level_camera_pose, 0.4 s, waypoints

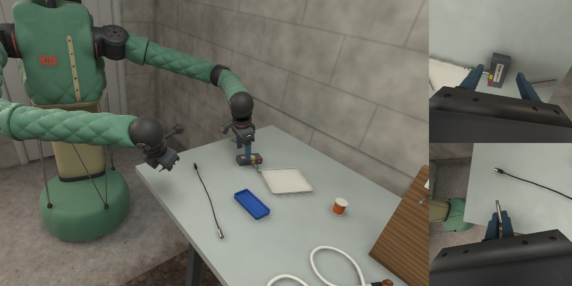R -100 523 710, 19 84 51, 83 14 -54, 7. L 173 560 899, 20 98 7, -32 0 95, 72. Camera 616, 5 51 86, 99 -10 0
R475631428519584551583514446007 L543640475520598507468500595072

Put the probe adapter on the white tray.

R475631428519584551583514446000 L543648475519598507468500595056
